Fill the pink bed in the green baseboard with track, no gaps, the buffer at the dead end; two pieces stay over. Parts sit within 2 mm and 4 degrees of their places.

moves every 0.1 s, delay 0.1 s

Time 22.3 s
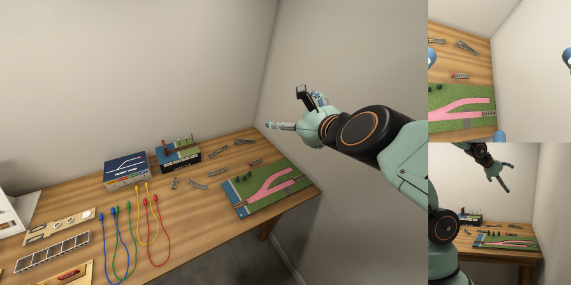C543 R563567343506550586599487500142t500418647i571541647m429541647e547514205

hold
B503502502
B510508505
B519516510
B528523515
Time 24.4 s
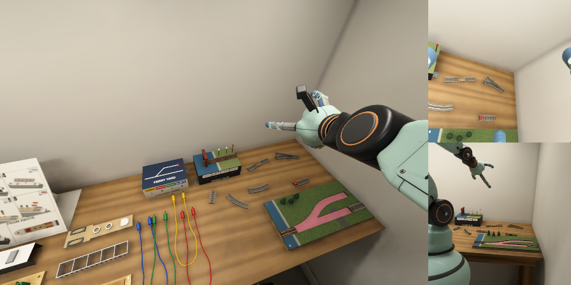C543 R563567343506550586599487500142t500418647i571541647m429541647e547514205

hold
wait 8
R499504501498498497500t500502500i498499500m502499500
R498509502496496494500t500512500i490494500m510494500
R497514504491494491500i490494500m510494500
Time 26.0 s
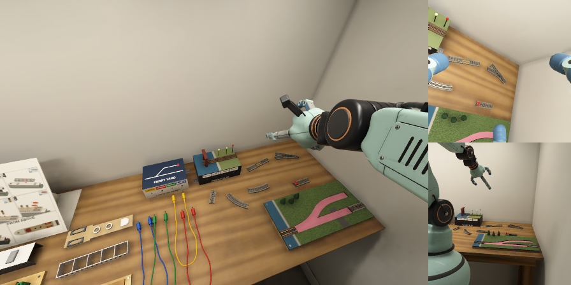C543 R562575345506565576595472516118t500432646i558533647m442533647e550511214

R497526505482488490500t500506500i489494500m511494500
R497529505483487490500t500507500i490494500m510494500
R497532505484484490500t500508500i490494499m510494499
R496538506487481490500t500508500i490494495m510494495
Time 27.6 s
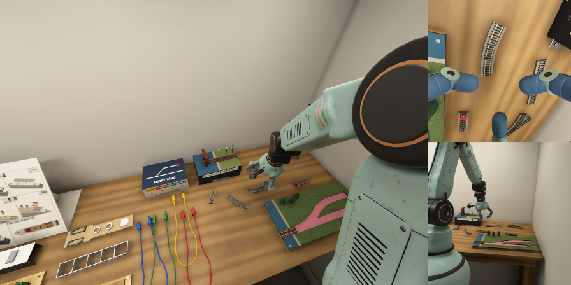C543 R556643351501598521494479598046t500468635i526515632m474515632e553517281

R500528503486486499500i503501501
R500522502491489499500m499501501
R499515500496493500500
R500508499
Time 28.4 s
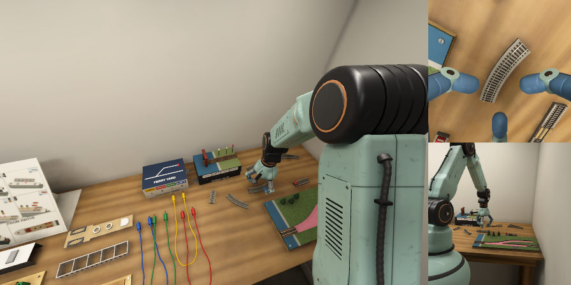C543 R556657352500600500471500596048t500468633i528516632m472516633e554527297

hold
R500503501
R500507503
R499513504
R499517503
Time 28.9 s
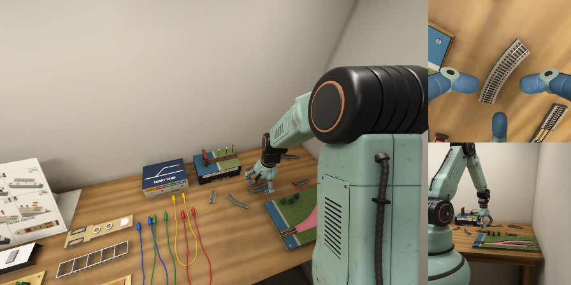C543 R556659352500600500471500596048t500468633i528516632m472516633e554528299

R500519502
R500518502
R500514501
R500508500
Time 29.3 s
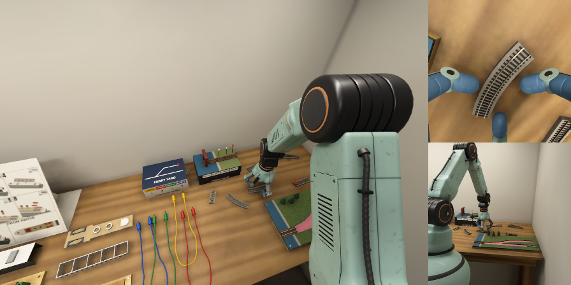C543 R555666353500600500471500596048t500468633i528516632m472516633e554532304

R500503500
R500501500
hold
Rt500511500i490494500m510494500
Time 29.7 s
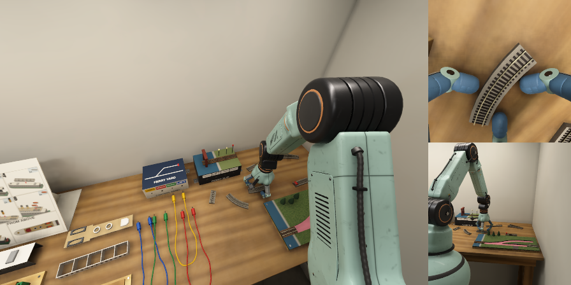C543 R555669354500600500471500596048t500468633i528516632m472516633e554534305

R500500500500499500500t500512500
Rt500507500i490495500m510494500
Rt500499499i496498500m505497499
Rt500501498i499499499m501498498
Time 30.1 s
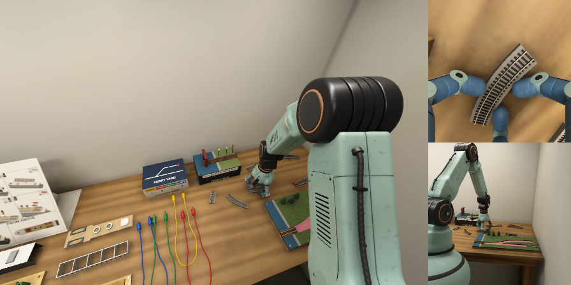C543 R555669354500600500470500595031t500475634i520512633m480512633e554534305

Rt500504498i498498498m503497497
Rt500505498i497497497m503497497
Rt500505498i497497498
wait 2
R500499500
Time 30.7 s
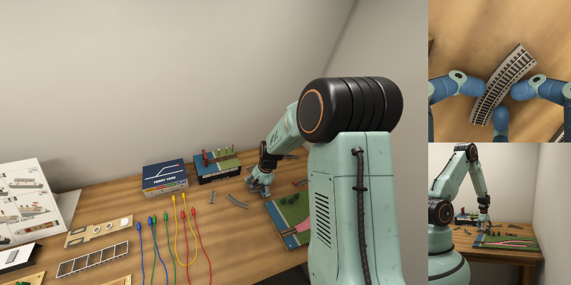C543 R555669354500600500470500595028t500475633i517511631m483511631e554534305

R500497500
R500492500
R502485499500501500500
R506474497501506500500
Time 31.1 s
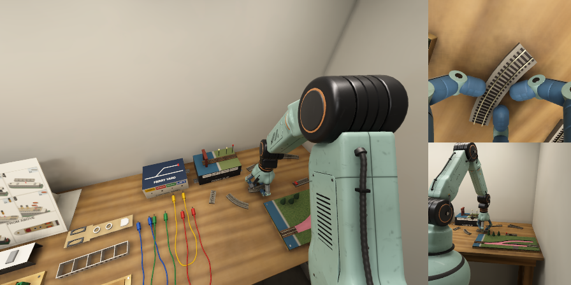C543 R555666353500600500470500595027t500475633i516511631m484511631e554533304

R511466495502512500500
R516467494505518500500
R519474492509522500500
R520480492512523500500
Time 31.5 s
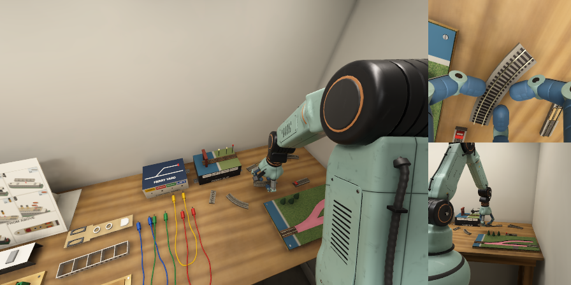C543 R561653352501600506490494599027t500475633i516511631m484511631e555525294

R519484492513523500500
R519487492513523501500
R520489492513524501500
R522491491512525502500
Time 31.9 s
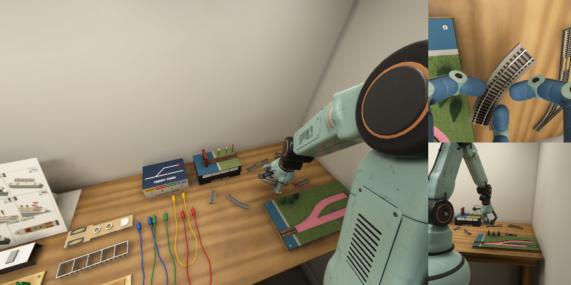C543 R570646349505597525525475593027t500475633i516511631m484511631e557517282

R523492490512526503500
R525494490510527504500
R527495490507529506500
R528496490505530507500
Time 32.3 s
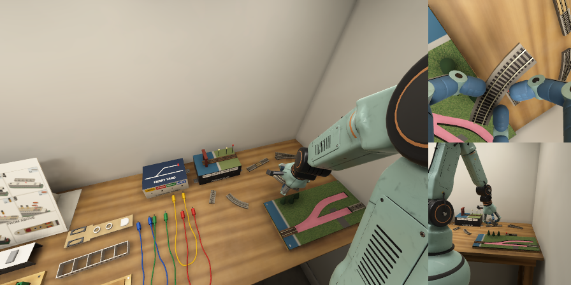C543 R580643345512592536561464571027t500475633i516511631m484511631e558514275

R529497490504531507500i500497500m502496499
R529499490504530508500
R530501490504531508500
R529503490504531508500
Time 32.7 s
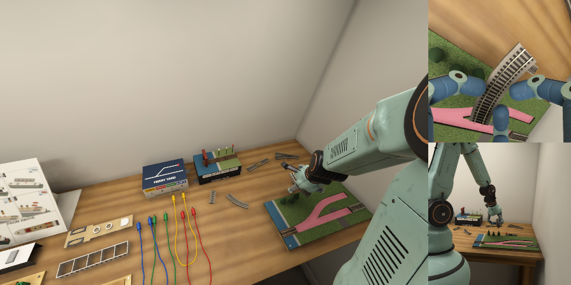C543 R592642341518592536590470533027t500475633i516511632m484511632e560513273

R528504490503531508500
R527505491501531509500
R526506492500529510500
R524508492498528511500
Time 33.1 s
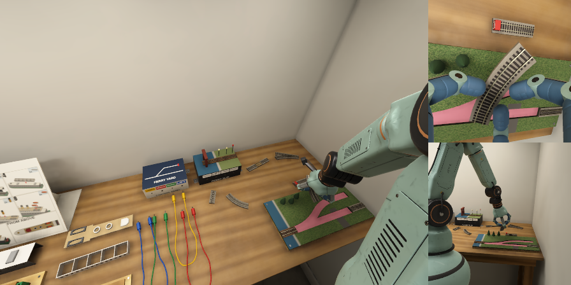C543 R602644337521593530598480493027t500475633i516511632m484511632e564514275

R522509493496526511500
R520510494495525511500
R518511495494524511500
R516513495493524510500
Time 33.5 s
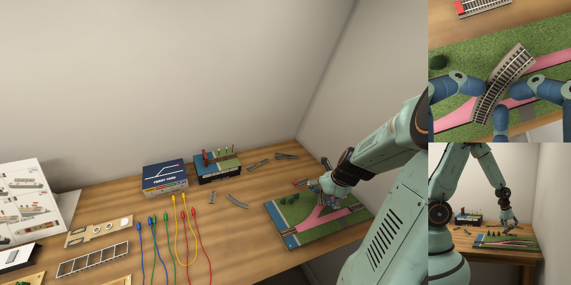C543 R613648333513598516587496451027t500475633i516511632m484511632e571518280

R515516496492524509500
R513518497493523508500
R510519497494521507500
R506516498497516505500
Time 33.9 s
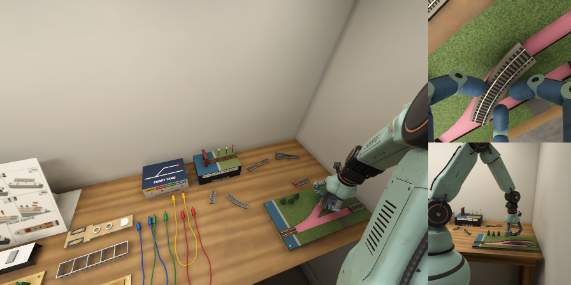C543 R619655331503600503565500424027t500475633i516511632m484511632e579524288

R503513499499511502500
hold
R500502500
R499500500500500500500
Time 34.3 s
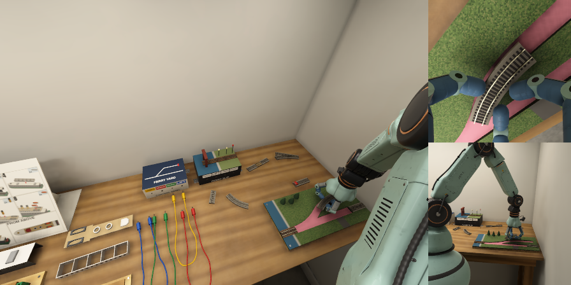C543 R620660331500600500554500416027t500475633i516511632m484511632e584528291

Rt500505497i501498500m501495498
R500500500
R500501500501500500500
R499503499502501501500
R498505498502501501500
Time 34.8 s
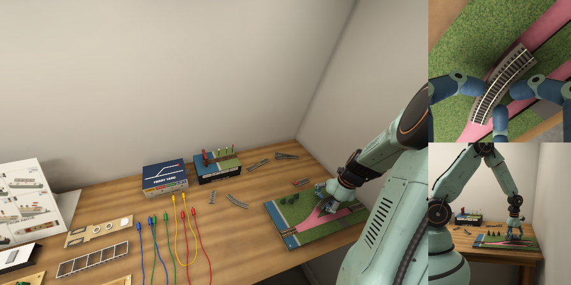C543 R620660331500600501554500416027t500475633i516511632m484510631e584528292

R499507498
R499507499501500500500
R499506500
R500504500
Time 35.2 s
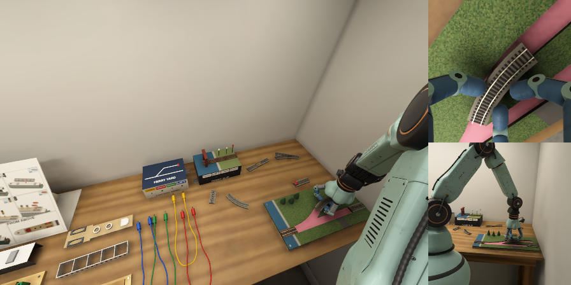C543 R619663330499600503553503415027t500475633i517511632m484510631e585529292

R500504500
R500504500
R500503500i501497499m500497499
R500503500
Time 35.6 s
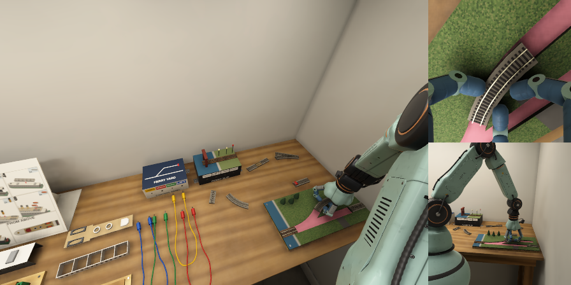C543 R619664330499600503553503415027t500475633i517511632m484510631e585530293

R500503500t500504498m500497500
R500503500500500501500t500501499i500499500m500499500
Rt500499500i500501501m499500500
Rt500496500i503502500m497501500
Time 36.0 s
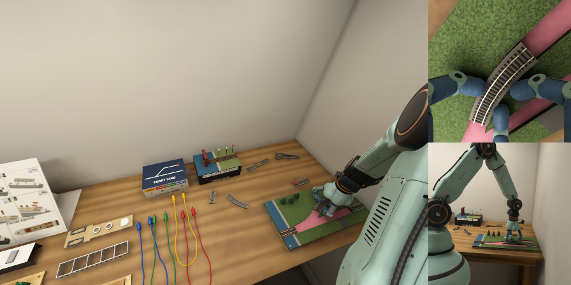C543 R619665330499600503553503415027t500475633i517511631m485511631e586530293

Rt500494500i505503500m495503500
Rt500492501i509505500m489505501
Rt500496500i508504501
Ri506502501m493503501
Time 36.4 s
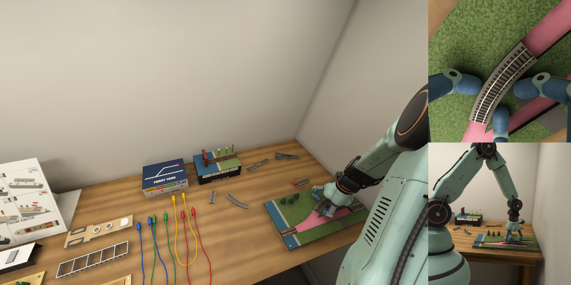C543 R619665330498600503553504415038t500469633i522514632m480513631e586531293

hold
Rt500501500
Ri502500501m499500501
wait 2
R500500501498500499500
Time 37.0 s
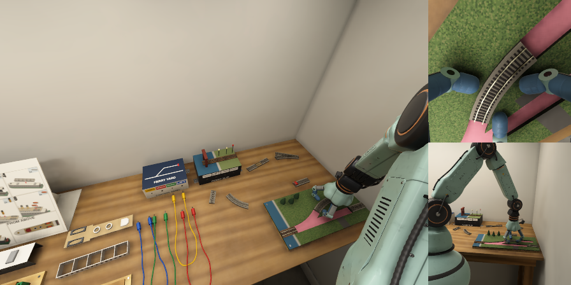C543 R619665330498600503553503415047t500468633i527515633m473516632e586530293

R500501501497500499500t500505500i496497501m504497501
R500501500498500499500t500511500i489494500m510494500
Rm510494500
Rt500505500i495498500m505497500
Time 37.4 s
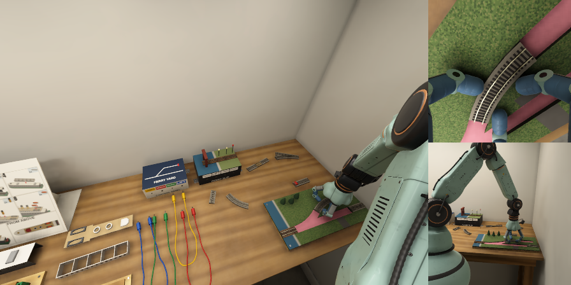C543 R619665330500600500553500415034t500475633i522512633m479512633e586531294

Rt500500499i499499499m501499499
R500501500t500502498i497498498m502497498
Rt500503498i496497497m504497497
hold
Rt500504499i496497498m504496498
hold
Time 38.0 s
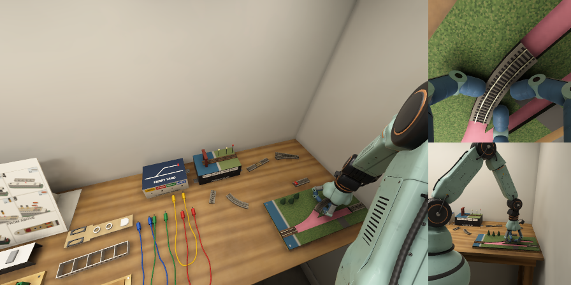C543 R619665330500600500553500415027t500475632i517511632m484512631e586531294

hold
hold
R499501500
R499501500499499500500
R499501500
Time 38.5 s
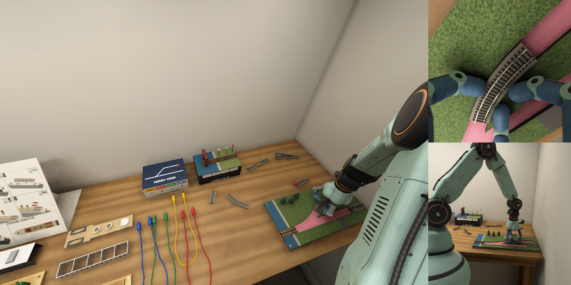C543 R619665330500600500553500415025t500475633i515511631m485511631e586531294

hold
Rt500503499i500497499m501498499
Rt500501500i500499500m500499500
Rt500499500i501501500m499501500
Rt500496500i503502500m497502500
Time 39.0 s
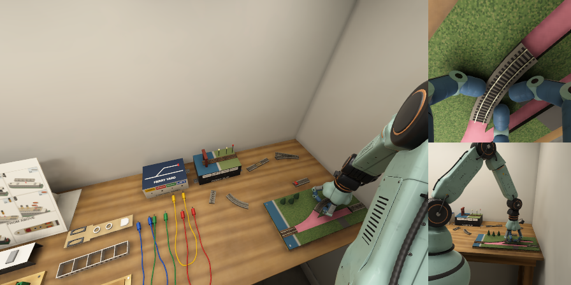C543 R619665330500600500554500416026t500475633i515511631m485511632e585531294

Rt500494501i505503500m495503500
R500500500t500492502i511505501m490505501
Rt500492502m491503501
Rt500493502i508502501m493502501
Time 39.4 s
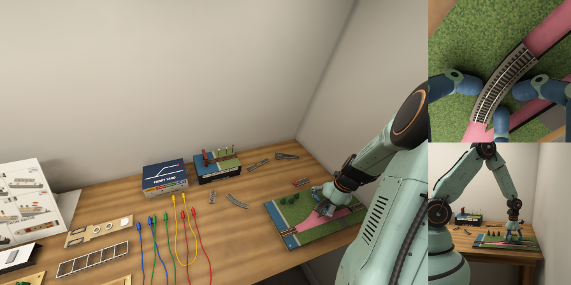C543 R619665330500600500554500416036t500471633i520514632m480514632e585531294

hold
Rt500496502
Rm499500500
hold
Rt500498502
R499500501
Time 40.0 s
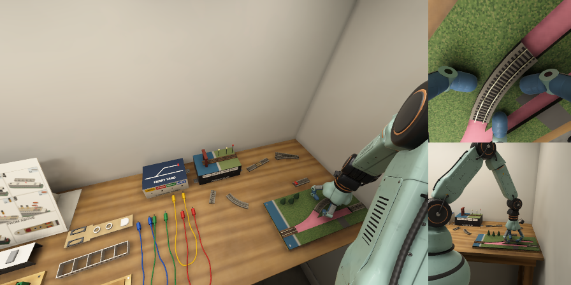C543 R619665330500600500554500416049t500466634i527516633m473516633e585531294

R499494502
R497487506501500499500t500499501
R492481518504500497500t500503498
R486478530507500494500t500504497
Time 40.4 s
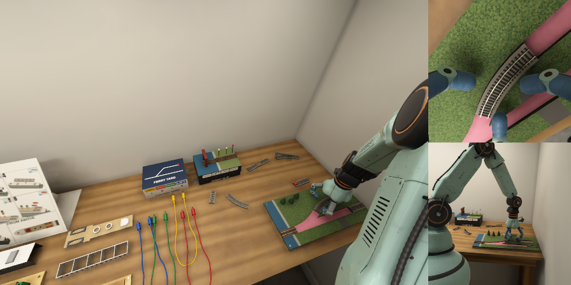C543 R617661332501600501554500416050t500464635i527516633m473516633e584529293

R483481536511500492500
R481487535514500491500
R479491536517500491500
R476493538517500493500
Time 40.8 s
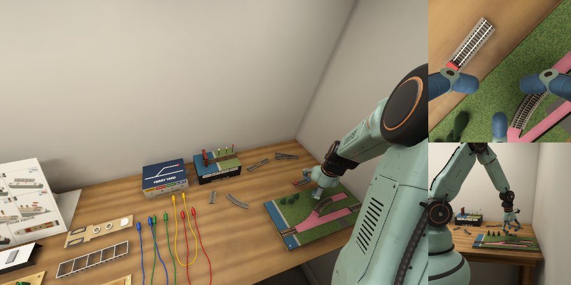C543 R610654348513597518554508416048t500468633i527516633m473516633e575525291

R472494540515500496500
R468496541512499499500
R463498541508499502500
R459499539505499504500
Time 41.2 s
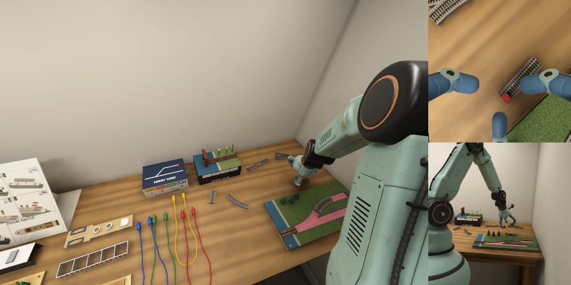C543 R598652366517591537555522420048t500468633i527516633m473516633e568525293

R455501535502499505500
R454503530500499506500
R456505525494499507500
R459506520487499507500
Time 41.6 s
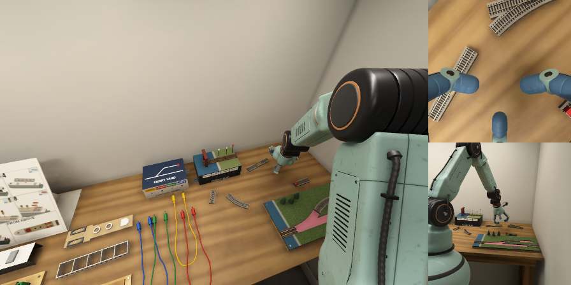C543 R579652380510592538554527420048t500468633i527516633m473516633e562529299

R467507515483499506500
R475508511483500505500
R481510508483500504500
R485511506485500503500
